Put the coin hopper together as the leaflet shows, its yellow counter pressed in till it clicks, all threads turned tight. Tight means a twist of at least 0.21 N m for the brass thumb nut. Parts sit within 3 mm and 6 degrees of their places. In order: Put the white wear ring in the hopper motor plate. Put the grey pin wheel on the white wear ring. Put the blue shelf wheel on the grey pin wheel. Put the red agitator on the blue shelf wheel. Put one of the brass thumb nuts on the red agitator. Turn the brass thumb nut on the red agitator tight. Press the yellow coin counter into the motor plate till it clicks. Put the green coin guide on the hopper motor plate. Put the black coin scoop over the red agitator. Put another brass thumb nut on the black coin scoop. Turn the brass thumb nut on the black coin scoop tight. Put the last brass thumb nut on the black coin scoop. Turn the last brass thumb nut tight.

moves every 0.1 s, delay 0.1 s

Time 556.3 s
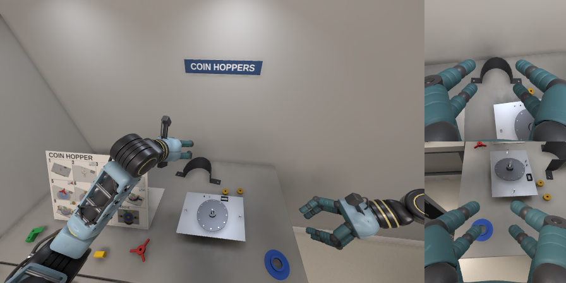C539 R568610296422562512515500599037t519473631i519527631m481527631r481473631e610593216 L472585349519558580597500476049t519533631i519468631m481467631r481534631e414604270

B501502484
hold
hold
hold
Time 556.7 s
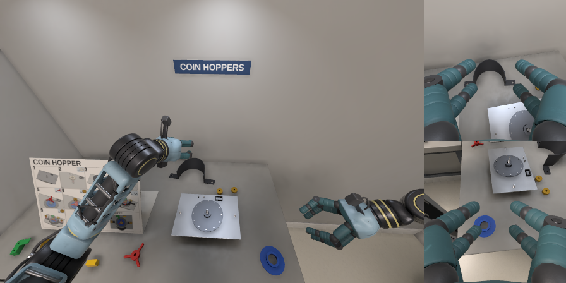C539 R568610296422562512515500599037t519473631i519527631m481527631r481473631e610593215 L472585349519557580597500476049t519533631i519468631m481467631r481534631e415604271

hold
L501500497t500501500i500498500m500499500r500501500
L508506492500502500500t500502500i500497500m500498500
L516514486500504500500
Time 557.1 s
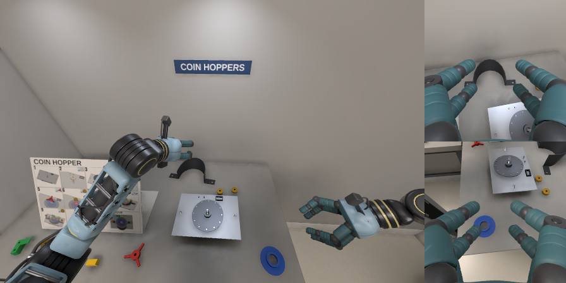C539 R568610296422562512515500599037t519473631i519527631m481527631r481473631e610593215 L472585348519557580597500476050t519533631i519467631m481466631r481534631e415604271

L527522479500506500500r500501500
L534528473500508500500
L540532468500511500500
L543534466500512499500e505515481
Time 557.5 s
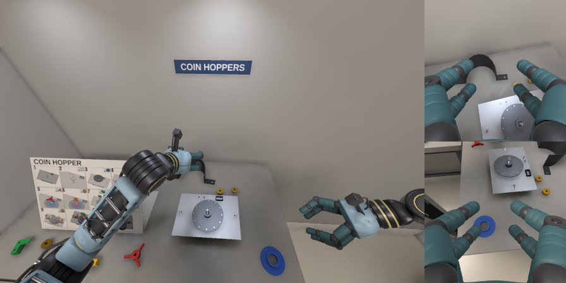C539 R568610296423562512515500599037t519473631i519527631m481527631r481473631e610593215 L482593342525558578595501469054t519535631i519465631m481465631r481534631e416608268

L544535466500514499500e504514482
L544536466500515499500e504512483
L544536466500516500500
L544536465500516500500
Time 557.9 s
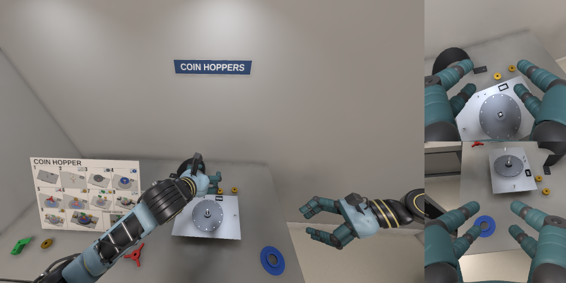C539 R568610296423562512515500599037t519473631i519527631m481527631r481473631e610593215 L497605330537557573589501455054t519535631i519465631m481465631r481534631e418613262

L544536465500516500500
L544535465500516499500
L544536466499517499500e508507490
L544536466499517499500e509506493
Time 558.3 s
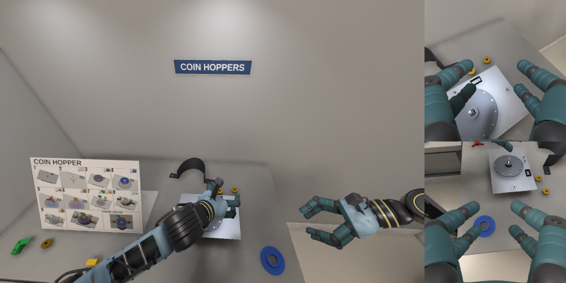C539 R568610296422562512515500599037t519473631i519527631m481527631r481473631e610593215 L513618319550557565579501439054t519535631i519465631m481465631r481534631e421617256

L544536466500517500500e511505495
L544536466500516500500e514505495
L544536466500516500500
L544536466500515500500
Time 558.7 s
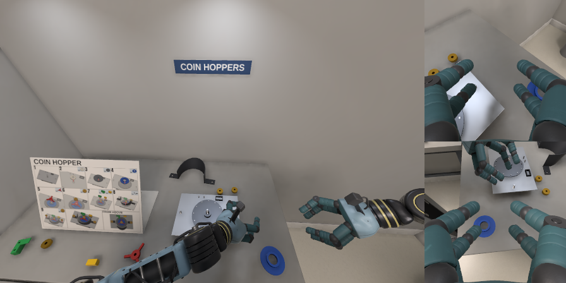C539 R568610296423562512515500599037t519473631i519527631m481527631r481473631e610593215 L529630307561557555566501425054t519535631i519465631m481465631r481534631e425619254

L543535467500514500500
L543535467499513500500
L540533469499512499500
L536531472500510499500e523503498
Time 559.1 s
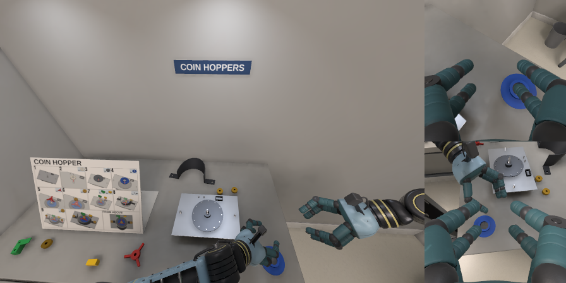C539 R568611296423562512515500599037t519473631i519527631m481527631r481473631e610593215 L544643296569558544553500415054t519535631i519465631m481465631r481534631e432621252

L528529478500508500500
L519526484500505500500
L510518491
hold
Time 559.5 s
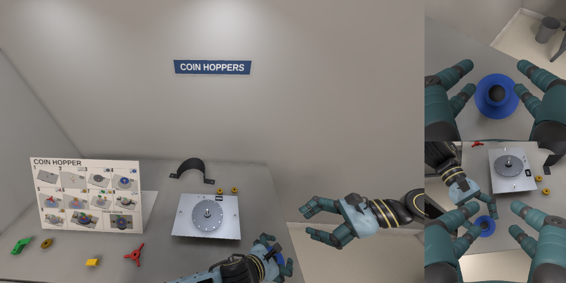C539 R568610296423562512515500599037t519473631i519527631m481527631r481473631e610593215 L554652289573557538546500411054t519535631i519465631m481465631r481534631e439622250

L500503499
hold
hold
hold
hold
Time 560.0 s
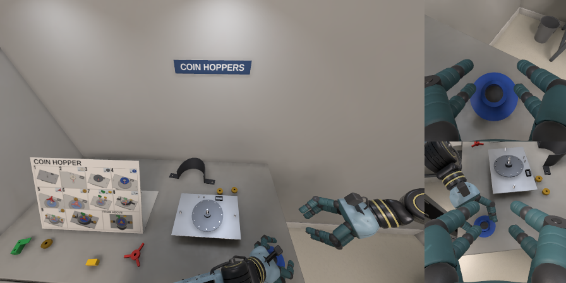C539 R568610296422562512515500599037t519473631i519527631m481527631r481473631e610593215 L555654288573557537546500411054t519535631i519465631m481465631r481534631e440623250

hold
hold
L499500500
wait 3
L498506499500501500500
L497512499
L497515499
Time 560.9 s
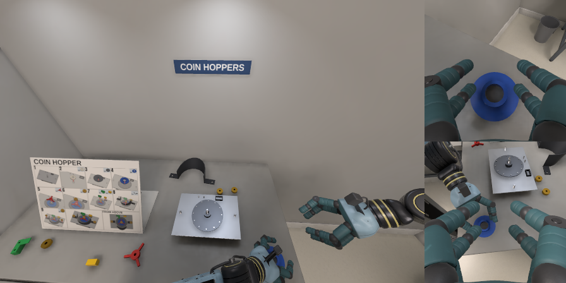C539 R568610296422562512515500599037t519473631i519527631m481527631r481473631e610593215 L554655288573557537545500411054t519535631i519465631m481465631r481534631e440622250

L498514499
L499510499
L499506499t500494500i500506500m500506500r500494500
L499503499t500488500i500512500m500512500r500488500
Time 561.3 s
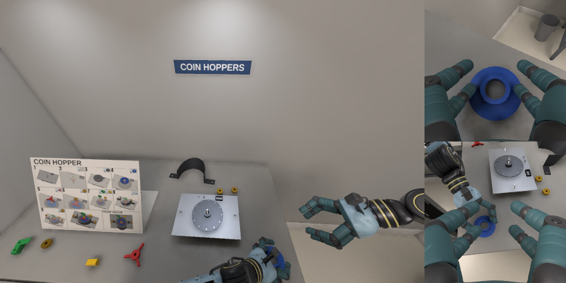C539 R568610296423562512515500599037t519473631i519527631m481527631r481473631e610593215 L554659288573557537545500411054t519535631i519465631m481465631r481534631e440623249

L499502499t500488500i500512500m500512500r500488500
Li500508500m500508500r500492500
Lt500499499i500503499m500505499r500496499
Lt500498498i500505498m500509497r500491497
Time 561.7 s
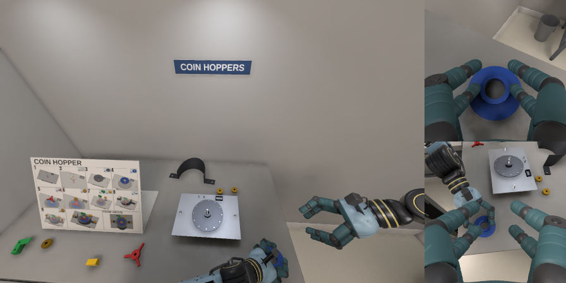C539 R568610296423562512515500599037t519473631i519527631m481527631r481473631e610593215 L554660289573557537545500411030t519523631i519476631m481472631r481528631e440623249

Li500505498
Lt500495499i500508498m500513497r500487497
Li500506499
Lr500488498
hold
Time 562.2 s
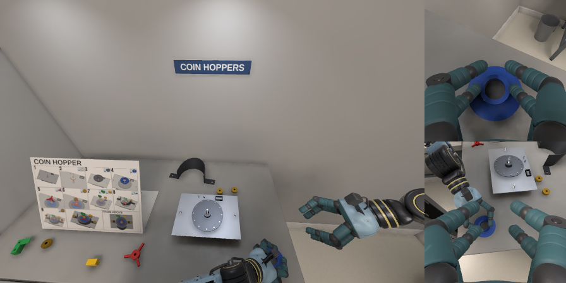C539 R568610296422562512515500599037t519473631i519527631m481527631r481473631e610593215 L554660289573557537545500411019t519519629i519484629m481473631r481527631e440623249

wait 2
L497490501
L493477503e493497509
L483466510500498500500e483495512
L470465516500497500500e474493513
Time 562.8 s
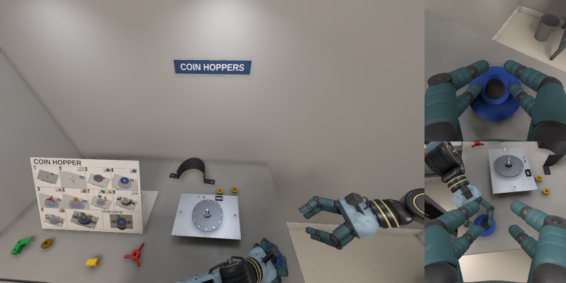C539 R568610296422562512515500599037t519473631i519527631m481527631r481473631e610593215 L553657289573557537545500411017t519518629i519485628m481473631r481527631e439623250

L458469524500495500500e466492510
L450474529500493500500e461491508
L445478531500492500500
L443480533500492500500
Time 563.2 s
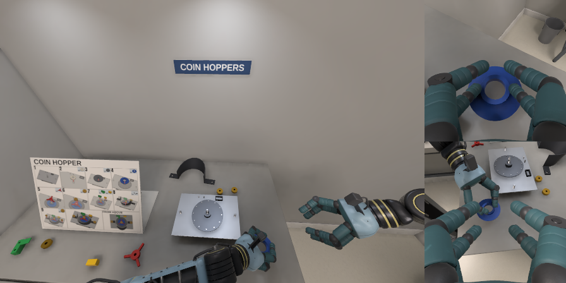C539 R568610296422562512515500599037t519473631i519527631m481527631r481473631e610593215 L541646296571558540549500413017t519518629i519485628m481473631r481527631e428620253

L443481533501492500500
L443481534501491500500e459482502
L443482533501491500500
L443482533500492500500
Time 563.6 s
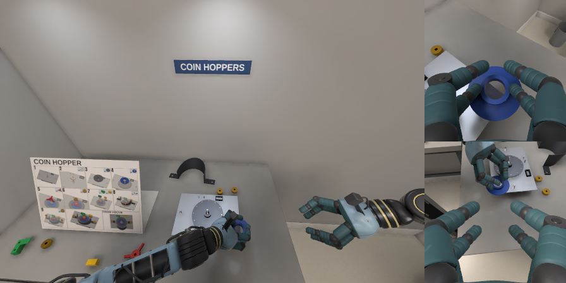C539 R568610296422562512515500599037t519473631i519527631m481527631r481473631e610593215 L522640307567558547557500418017t519518629i519485628m481473631r481527631e414615254

L446483531500493500500
L450485528500494500500
L460494523501495500500
L470504516
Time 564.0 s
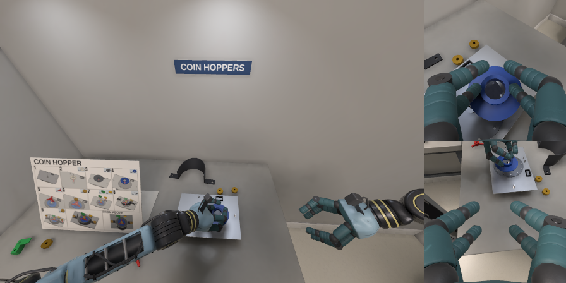C539 R568611296422562512515500599037t519473631i519527631m481527631r481473631e610593215 L504634319563558552564500423017t519518629i519485628m481473631r481527631e402608254

L483513509
L492517504500499500500e497499497
L497518500e500501498
L499515499
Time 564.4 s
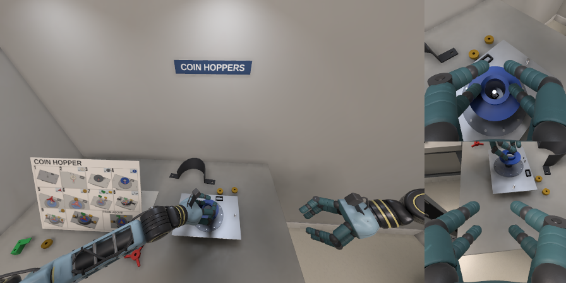C539 R568611296423562512515500599037t519473631i519527631m481527631r481473631e610593215 L496637323561557554566500425017t519518629i519485628m481473631r481527631e398605253

L499510498
hold
hold
hold
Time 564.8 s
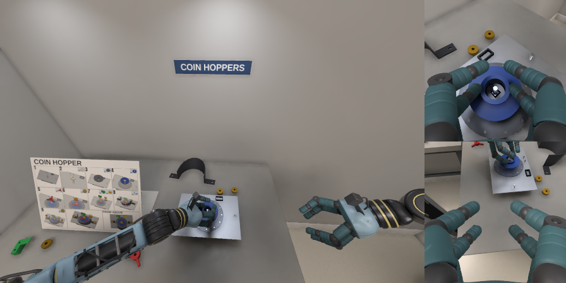C539 R568611296423562512515500599037t519473631i519527631m481527631r481473631e610593215 L496641323561557554566500425017t519518629i519485628m481473631r481527631e398606252

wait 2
L499500499
L499502499500500499500
L499504499
L499506499
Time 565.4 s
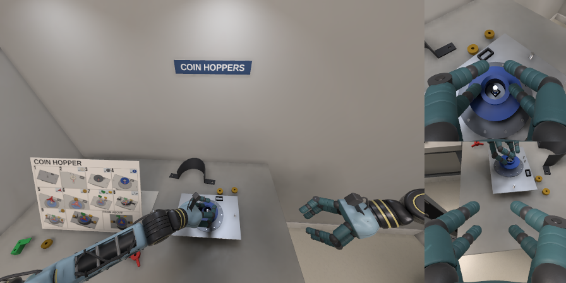C539 R568611296423562512515500599037t519473631i519527631m481527631r481473631e610593215 L496642323561557554566500425017t519518629i519485628m481473631r481527631e398606252

L499506498
L500507498
L500507499
L500507499
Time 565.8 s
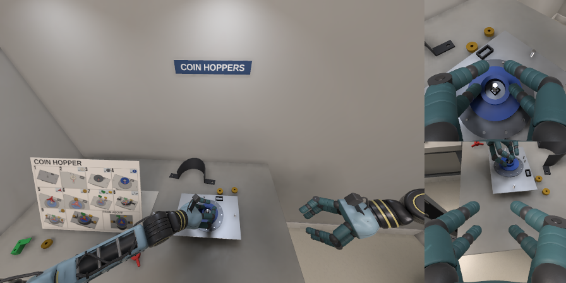C539 R568611296423562512515500599037t519473631i519527631m481527631r481473631e610593215 L496644323562557554566499425017t519518629i519485628m481473631r481527631e398607251

L499506499
L499505499
hold
L499503499
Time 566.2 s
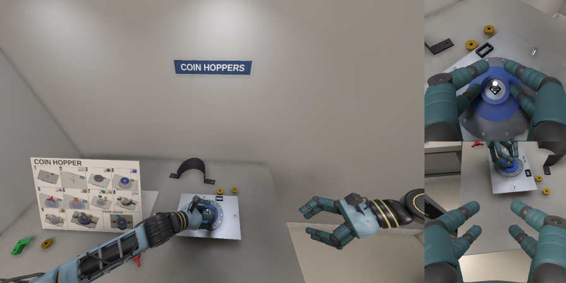C539 R568611296423562512515500599037t519473631i519527631m481527631r481473631e610593215 L496646323562557554566500425017t519518629i519485628m481473631r481527631e399607251

L499500499
hold
hold
hold
hold
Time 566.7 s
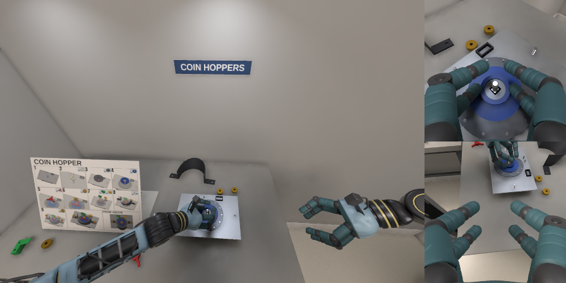C539 R568611296422562512515500599037t519473631i519527631m481527631r481473631e610593215 L496646323562557554566500425017t519518629i519485628m481473631r481527631e399607251

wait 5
Lt500501501i500498501m500510498r500489498
Lt500507501i500492502m500504499r500496499
Lt500513502i500485502m500497500r500503500
Lt500513501i500484502m500494500r500506500
Lm500494500r500506500
Lm500494500r500506500
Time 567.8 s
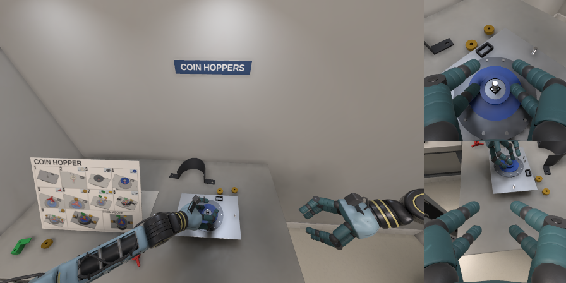C539 R568611296422562512515500599037t519473631i519527631m481527631r481473631e610593215 L496646323562557554566500425043t519530631i519471631m481470631r481530631e399607251

hold
Lm500496501
L498495498r500502500
L494486496500501500500m500497501
L483483491500503500500t500495500i500505500m500504500r500496500
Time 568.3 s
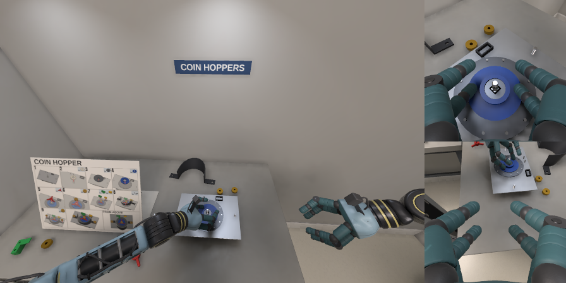C539 R568611296422562512515500599037t519473631i519527631m481527631r481473631e610593215 L496646323561557554566500425049t519533631i519467631m481466631r481535631e399607251

L467489484500507501500r500495500
L454499477500511501500t500496500i500504500
L445506473499514502500t500500501i500501500m500501500r500499500
L442508472498516502500t500494499i500510498m500510498r500490498
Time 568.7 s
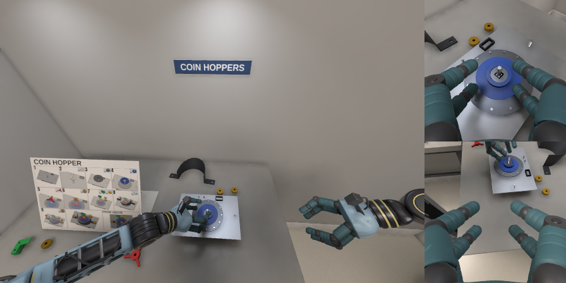C539 R568611296422562512515500599037t519473631i519527631m481527631r481473631e610593215 L487642318564558550561500421041t519528631i519471631m481468631r481531631e389599248

L443508474498516502500t500499500i500501500m500503500r500497500
L443508476499515502500
L442509476499515502500
L441508474499517502500t500502500
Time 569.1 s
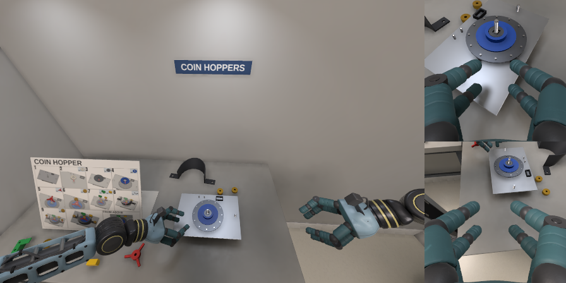C539 R568611296422562512515500599037t519473631i519527631m481527631r481473631e610593215 L468646309571561536545500411036t519526631i519474631m481473631r481527631e377579244

L441508472500518501500
L441508472500518501500i500499500
L444508473500516501500
L450509476500513501500
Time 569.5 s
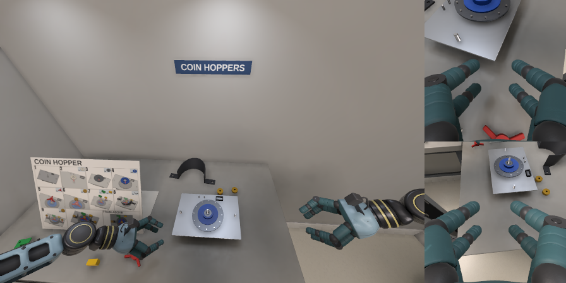C539 R568610296422562512515500599037t519473631i519527631m481527631r481473631e610593215 L448649300575563521527500404039t519528631i519473631m481472631r481528631e374572234

L460512480500510501500
L471514485
L483511491500504501500
hold
